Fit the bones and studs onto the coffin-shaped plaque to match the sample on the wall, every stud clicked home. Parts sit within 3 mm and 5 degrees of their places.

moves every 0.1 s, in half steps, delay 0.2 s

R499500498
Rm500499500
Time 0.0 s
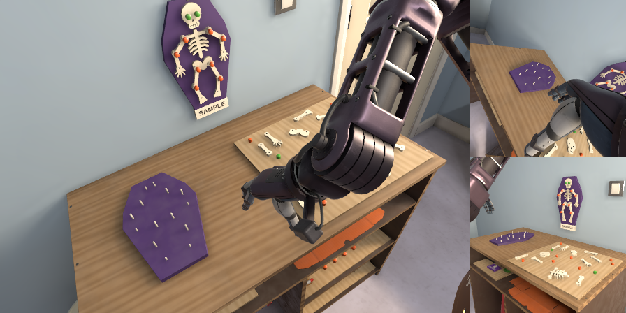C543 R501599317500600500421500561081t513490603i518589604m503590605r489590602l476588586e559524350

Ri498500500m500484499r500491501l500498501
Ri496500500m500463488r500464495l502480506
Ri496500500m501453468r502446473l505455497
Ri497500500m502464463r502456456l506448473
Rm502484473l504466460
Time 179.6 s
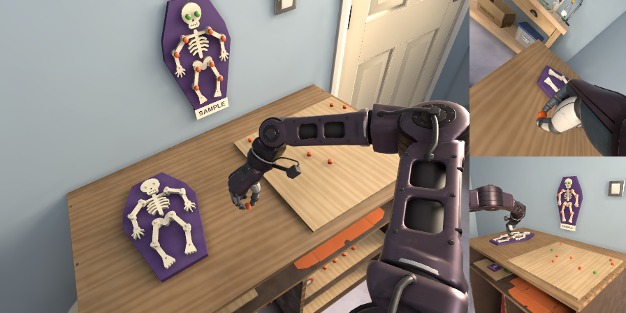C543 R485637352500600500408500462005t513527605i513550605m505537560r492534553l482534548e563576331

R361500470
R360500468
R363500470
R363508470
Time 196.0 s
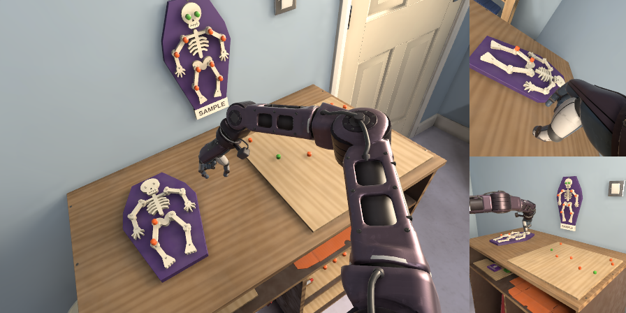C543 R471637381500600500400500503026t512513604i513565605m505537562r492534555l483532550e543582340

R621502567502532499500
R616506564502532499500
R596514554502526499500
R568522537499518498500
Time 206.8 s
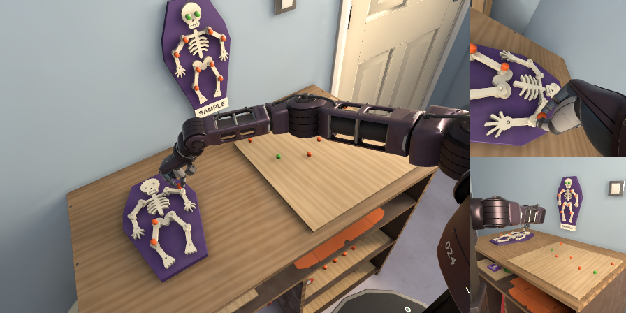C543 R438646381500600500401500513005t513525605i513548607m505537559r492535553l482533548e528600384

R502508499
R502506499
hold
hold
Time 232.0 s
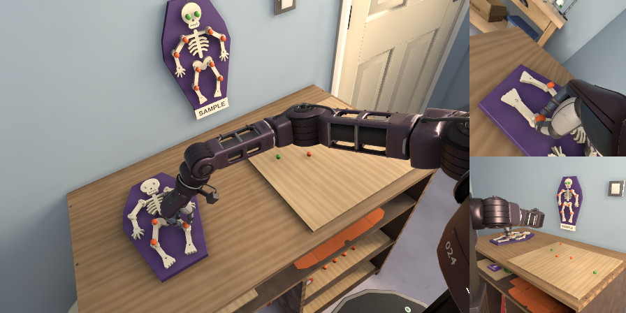C543 R444649350500600500408500462007t513521605i514543606m505537560r491534553l482533548e528605383

Rt500502500i500499500
Rt500499500i500501500
Rt500498500i500502500
Rt500496500i499504500
Rt500490500i499514500m500500501r500500501
Rt500490500i499519500m500500502l500500501
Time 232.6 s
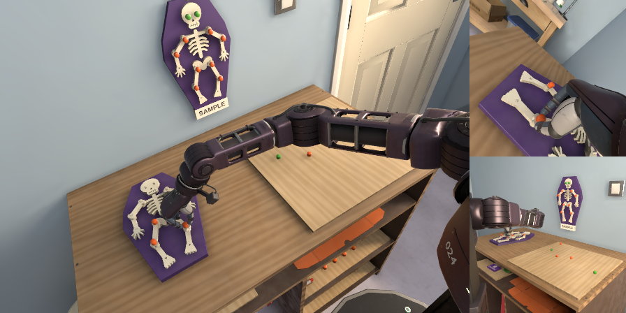C543 R444649350500600500408500462009t512519605i514545606m505537560r491534553l482533548e528605383

Rt500496500i499515500r500500502
Rt500503500l500500501
Rm500500501l500500501
hold
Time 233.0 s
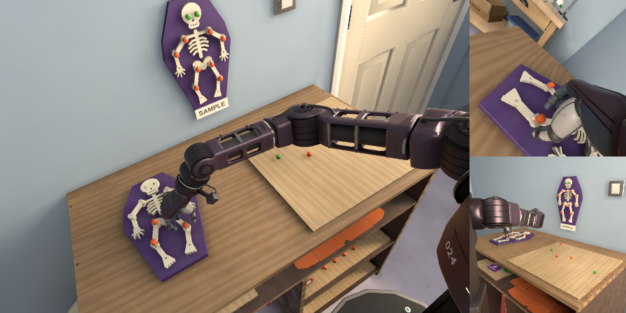C543 R444650350500600500408500462026t512511605i513561606m505537561r492534554l482533549e528605383

R501488497
R502472499
R519454509e509472522
R550442526
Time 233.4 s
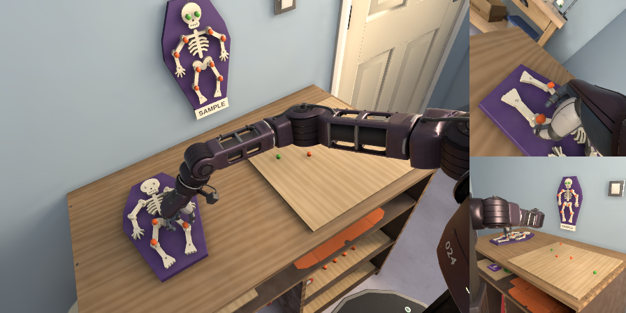C543 R444649350500600500408500462023t513515605i513563606m505537562r491534555l482533550e528605383

R583446545
R610464562
R624482568
R630494573
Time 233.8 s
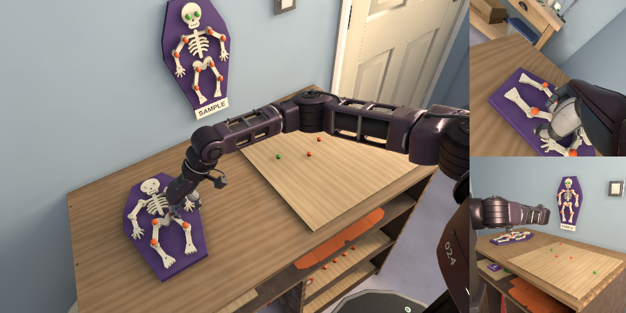C543 R455639356499600500408499462023t513515605i513563606m505537562r491534555l482533550e540600395

R629498571
R630500573
R629498571
R629498571
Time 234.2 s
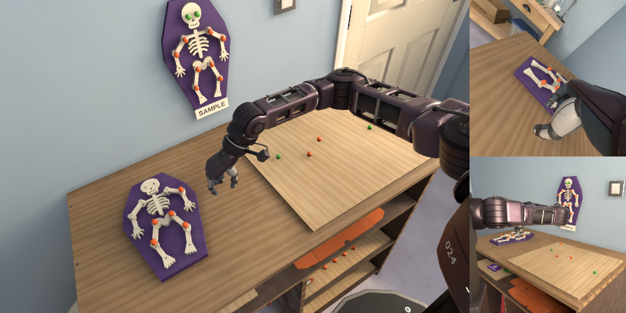C543 R477637368499600500408499462023t513515605i513563606m505537562r491534555l482533550e559597406

R629500571
R628500573
R627500571e633442484
R628500573e631450471
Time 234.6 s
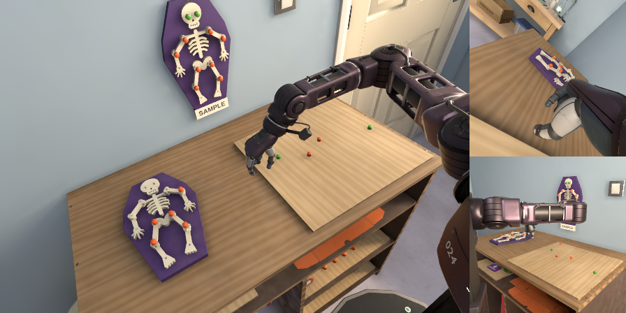C543 R502637382499600500408499462023t513515605i513563606m505537562r491534555l482533550e586589412

R627498571
R628500573
R626500574
R628500575
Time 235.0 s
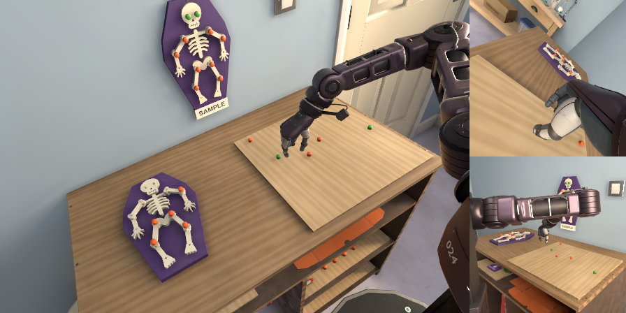C543 R527637397499600500408499462023t513515605i513563606m505537562r491534555l482533550e612578407

R628500573
R627500571
R625500572
R626500574
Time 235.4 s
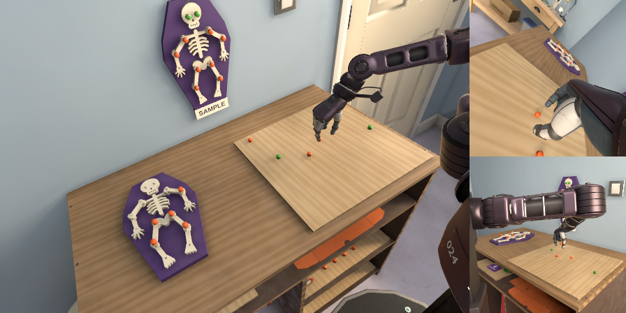C543 R552637411499600500408499462023t513515605i513563606m505537562r491534555l482533550e631577397

R626506574
R623516573
R605532561e502510499
R574546544e492510509
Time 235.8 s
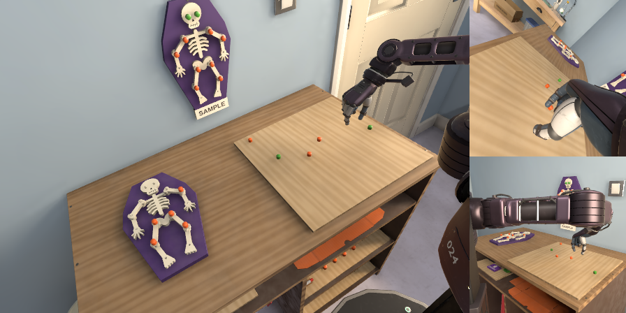C543 R576638425499600500408499462023t513515605i513563606m505537562r491534555l482533550e641580389

R541544523
R516528510
hold
R499502498501500497500
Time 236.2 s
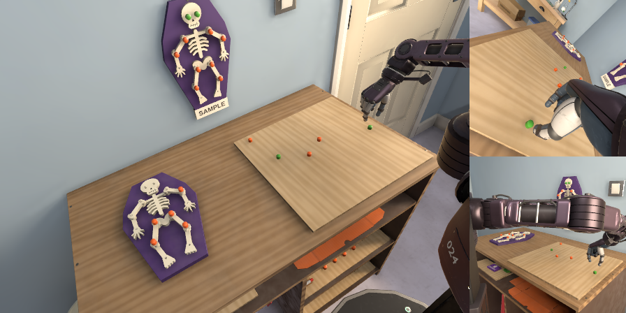C543 R593645434499600499408499462023t513515605i513563606m505537562r491534555l482533550e641584389

hold
hold
hold
hold
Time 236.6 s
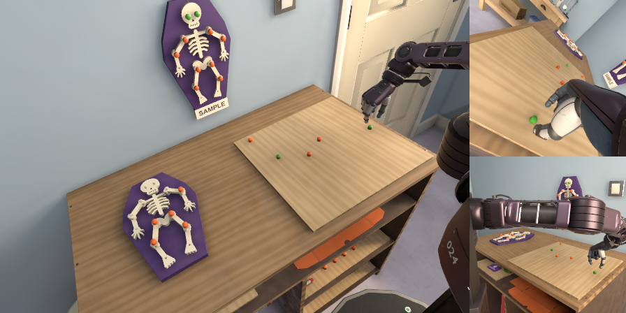C543 R593647435500600500408500462023t513515605i513563606m505537562r491534555l482533550e641584389

hold
R496498499
hold
R495498497
R497500497
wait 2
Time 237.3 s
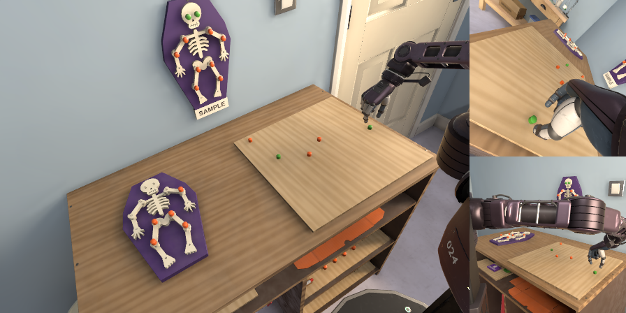C543 R593647435500600500408500462023t513515605i513563606m505537562r491534555l482533550e641584389

R497512499t500506500i500494500
R497526499
R497538499i500493500
R499540498t500506500i500493500
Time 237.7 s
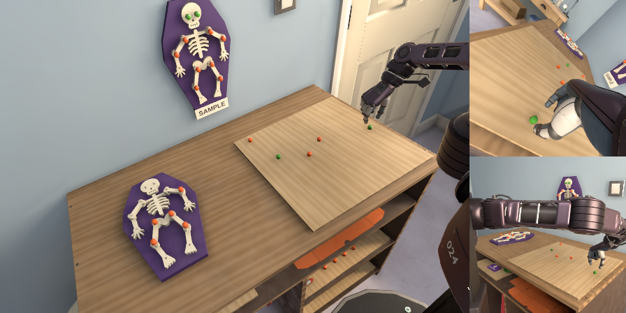C543 R593648435500600500408500462019t513518605i513561606m505537562r491534555l482533550e641584389

R499530498t500505500i500493500
Rt500505500i501493500
Rt500506500i501493500
Rt500506500i501493500
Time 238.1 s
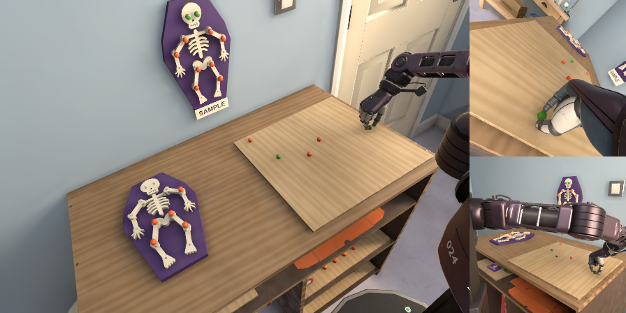C543 R593655435500600500408500462008t513524605i513553606m505537562r491534555l482533550e640588390

Rt500502499i500495499
R497500499t501504498i501494497m500500499r500500499
Rt501505498m500500498r500500498l501500498
Ri501496498m500500497
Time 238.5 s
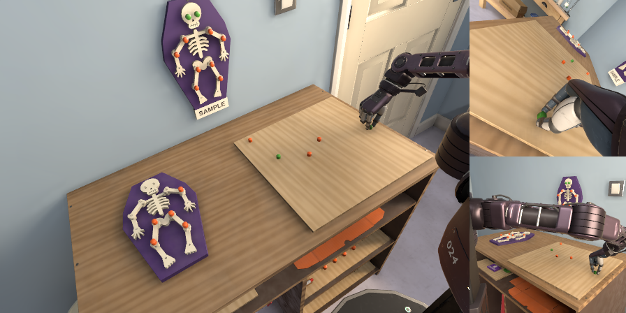C543 R593655435500600500408500462005t512526605i513548607m505537562r491534555l482533550e640588390

Rt500505499r500500498
hold
hold
R499486496i500496499
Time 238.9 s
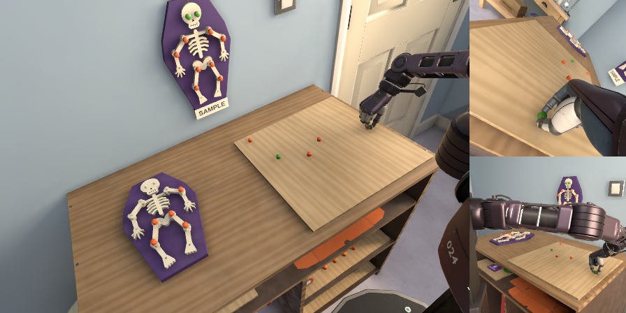C543 R593655435500600500408500462004t513526605i514548605m505537559r492534553l482533548e640588391

R495470497t501504499i500497499
R484450495500502500500
R465440494500506500500
R425444488500512500500
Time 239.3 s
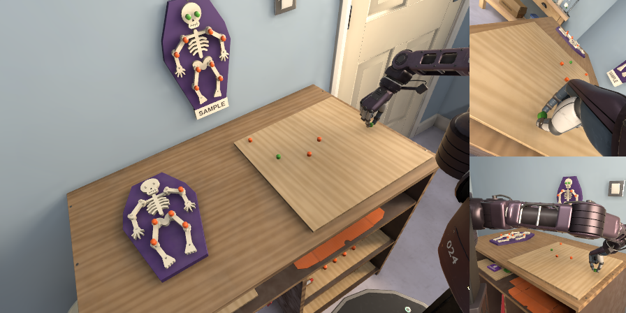C543 R592650435500600500407500462005t513526605i513549605m505537559r492534552l482533548e641586390

R388458483500518500500e473464521
R363478478500522500500t500503499
R359490477500524500500
R356498476501524502500
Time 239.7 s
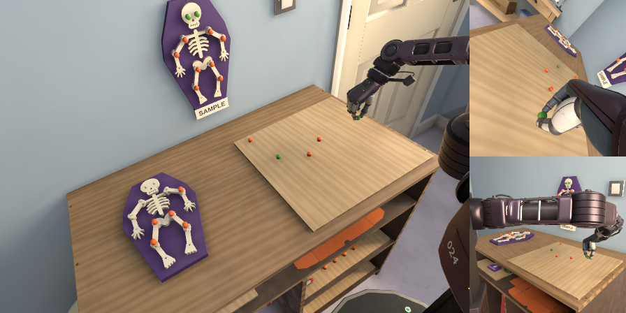C543 R574642432501600500404501472005t513526605i513549605m505537559r492534552l482533548e636579393

R357500478501524502500r500500501
R356500476501524502500m500499501
R356498476501524502500
R356498476501524502500
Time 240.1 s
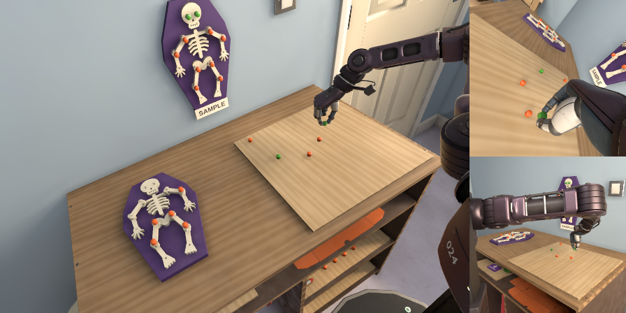C543 R549641429501600500401501486005t513526604i513549605m505537559r492534553l482533548e627576400

R357500478501522502500
R354500476501524502500
R355500478503524501500
R357500478503524501500
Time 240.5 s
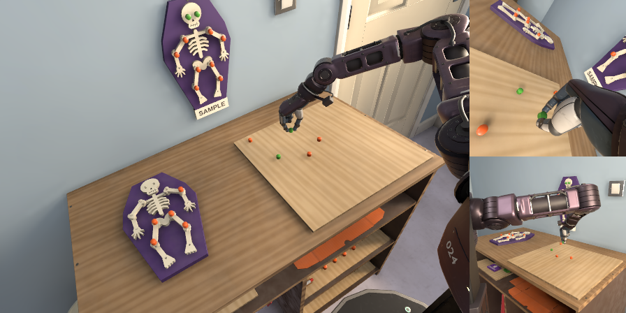C543 R522641424500600499400500501004t513526604i513549605m505536560r492534553l482533548e608576408

R357500478503524501500
R357500478503524501500
R355498478503526501500e361570478
R357498480503526501500e355554464
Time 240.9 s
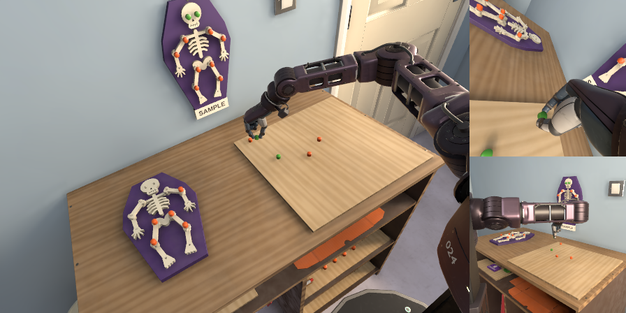C543 R494642420500600499401500517004t513526604i513549605m505536560r492534553l482533548e586589412

R361498478503524501500e357536451
R385500480502520499500
R414498485502516499500
R450498493
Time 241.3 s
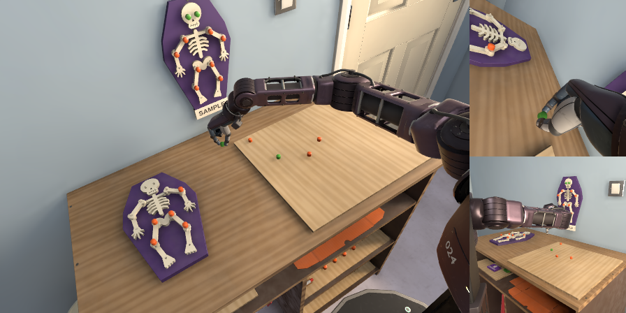C543 R467642417500600499405500532004t513526604i513549605m505536560r492534553l482533548e559601406

R478498496
R496498499
R500498500503502501500
hold
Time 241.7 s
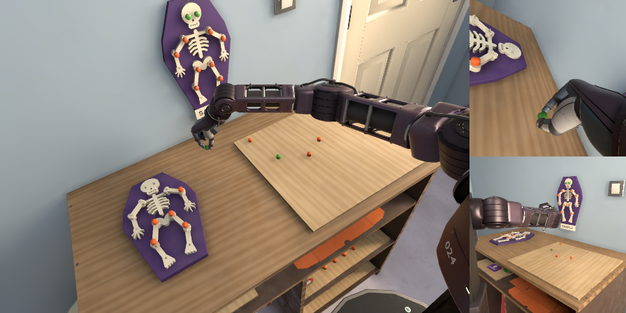C543 R457642415501600499407501537004t513526604i513549605m505536560r492534553l482533548e546602399

hold
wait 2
R504498499
R506498498
R506498498
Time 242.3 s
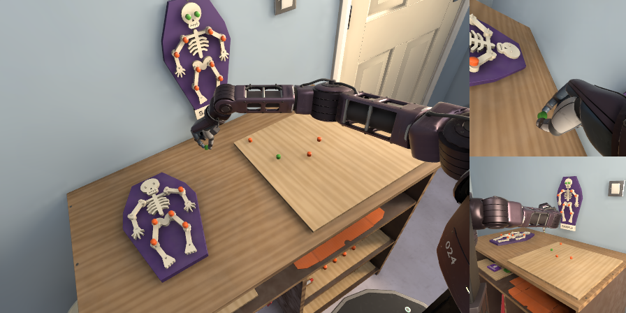C543 R457642415500600500407500538004t513526604i513549605m505536560r492534553l482533548e546602399

hold
hold
hold
B502502500
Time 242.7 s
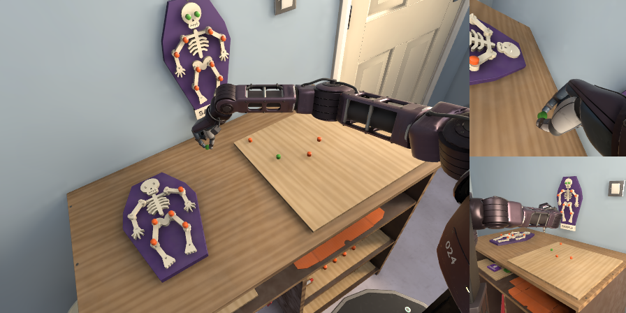C543 R458642415500600500408500538004t513526604i513549605m505536560r492534553l482533548e546602399

B510507500
B522515500
B533523499
B542529499
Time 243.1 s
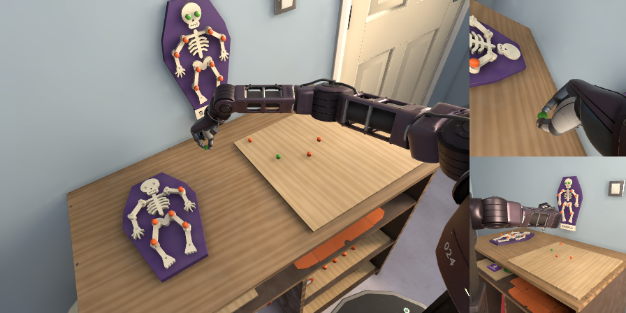C543 R456641414500600500408500538004t513526604i513549605m505536560r492534553l482533548e545602398

B548533499
B551535499
B549535499
B545532500
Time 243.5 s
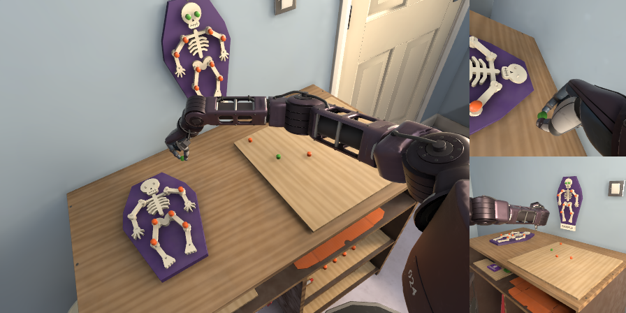C543 R436642404500600500408500538004t513526604i513549605m505536560r492534553l482533548e527602389

B537526500
B527519499
B516511499
hold
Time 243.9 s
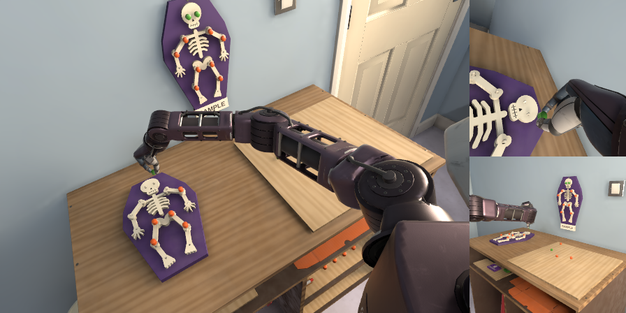C543 R416642393500600500408500538004t513526604i513549605m505536560r492534553l482533548e507602378

hold
hold
hold
hold
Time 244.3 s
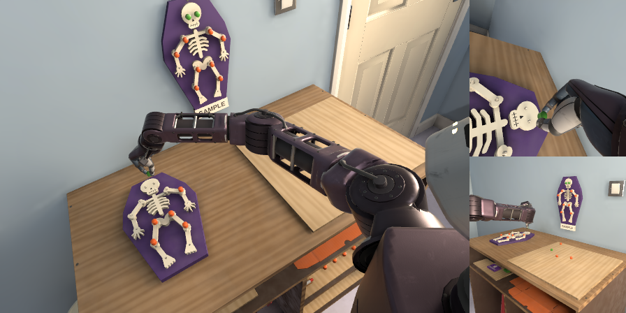C543 R415642393500600500408500539004t513526604i513549605m505536560r492534553l482533548e503602376

hold
hold
hold
R503512497
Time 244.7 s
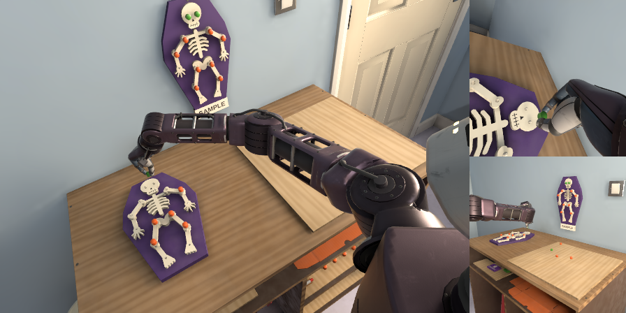C543 R414642392500600500408500538004t513526604i513549605m505536560r492534553l482533548e503602375

R503528497
R503540497
R501540497
R501530497
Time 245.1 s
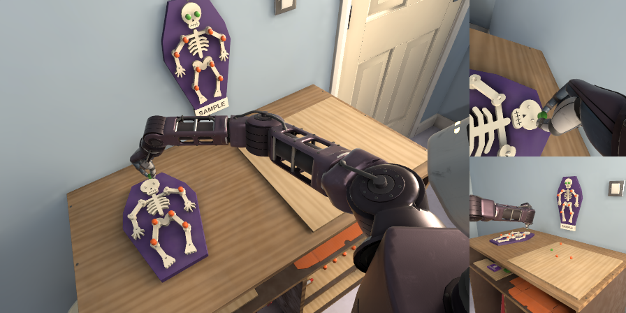C543 R414645392500600500408500539004t513526604i513549605m505536560r492534553l482533548e503603375

R501520497
R501510497
hold
R501500497
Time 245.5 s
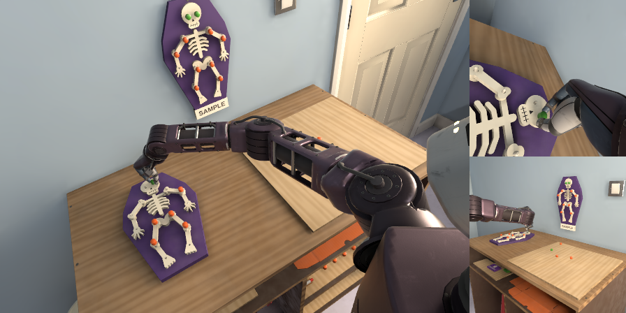C543 R414651392500600500408500539004t513526604i513549605m505536560r492534553l482533548e503606375

hold
hold
hold
Rt500502500i500499500
Rt499500500i500499500
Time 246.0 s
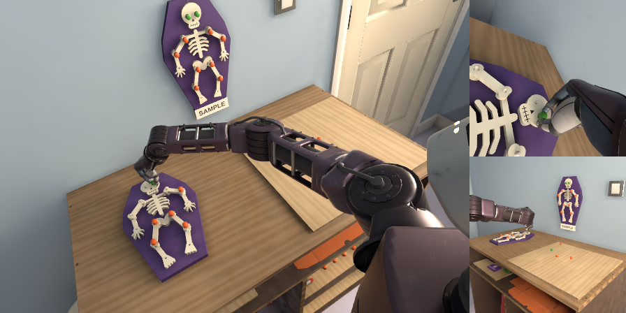C543 R414652392500600500408500538004t513526604i513549605m505536560r492534553l482533548e503606374

Rt500498500i500502500
Rt500496500i499504500
Rt500489500i499513500m500500501l500500501
Ri499513500r500500501
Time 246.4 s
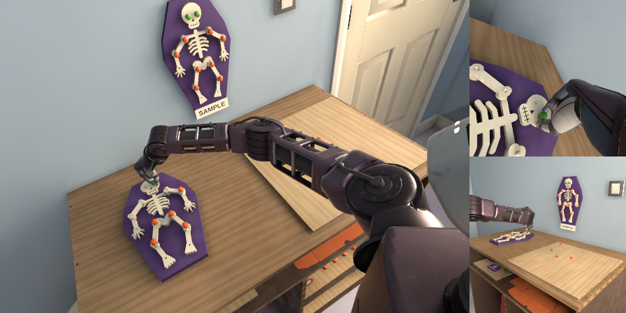C543 R414652392500600500408500538006t512524605i513550606m505536560r492534553l482533548e503606374

Rt500494500m500500502r500500502l500500501
Rl500500501
Rl500500501
hold
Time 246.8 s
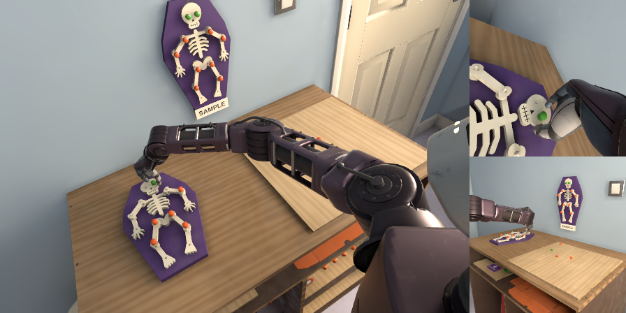C543 R414652392500600500408500538022t512515605i512563606m505536562r492534555l482533549e503606374

R501488497
R501472497
R508450500
R520428504500498500500
R549420510500496500500
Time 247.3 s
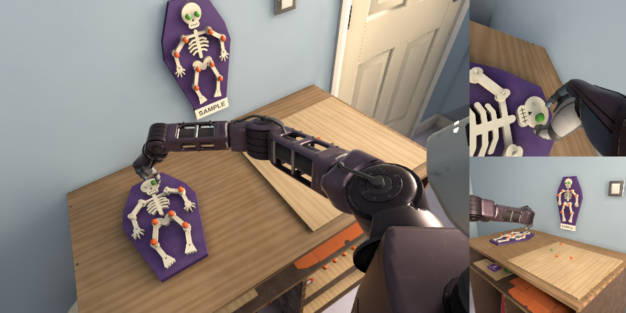C543 R414648392500600500408500538022t512515605i512563606m505536562r492534555l482533550e503606375

R584420520500494500500
R616434529500494500500
R632446532500494500500
R636458533499492498500
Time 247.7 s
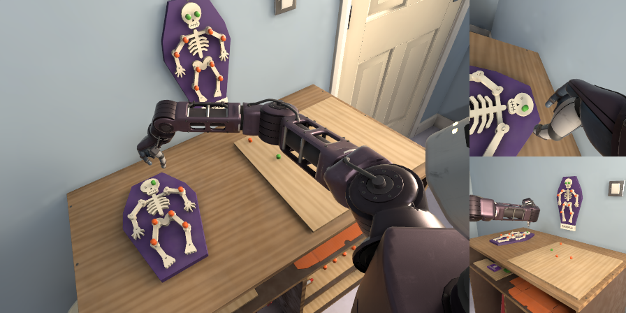C543 R425634395500600501407499536022t512515605i512563606m505536562r492534555l482533550e512600380

R636464533497492499500
R636470533497492499500
R639476534497492499500e635430496
R640484534499492498500e628432481
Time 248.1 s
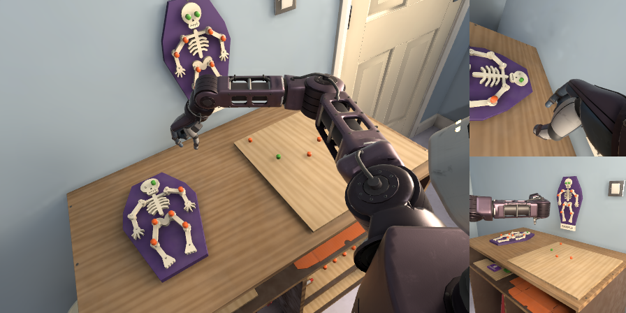C543 R451626401499600501405499532022t512515605i512563606m505536562r492534555l482533550e537591388

R639490534497492499500
R639496534499492498500
R639500536500492500500
R641508536500492500500
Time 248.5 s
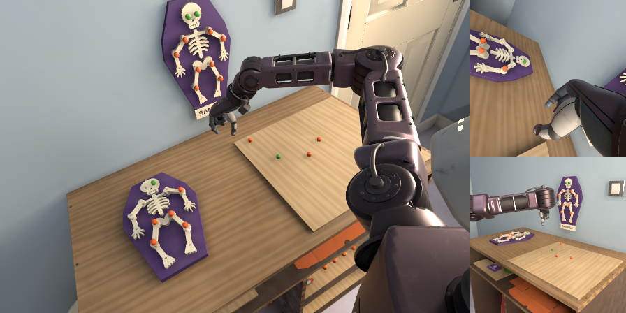C543 R478623408500600500404500526022t512515605i512563606m505536562r492534555l482533550e562577385

R639514536498494501500
R637520537497494499500
R635526535499492498500
R632532534499492498500
